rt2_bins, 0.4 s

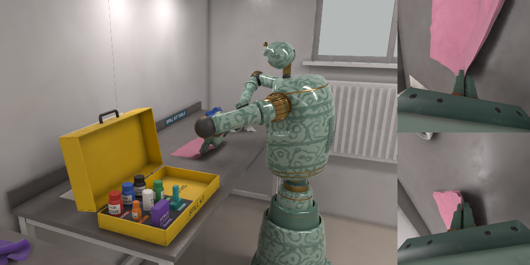R 459 -146 51, 53 0 -85, -85 1 -53, 3. L 461 157 49, 53 1 -85, -85 -1 -53, 3. Base. Camera -253 1681 667, 41 -86 -30, -90 -43 -1

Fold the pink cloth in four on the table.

0 105 130 113 128 127 128 255 106 128 114 128 127 128 255 128 128 128
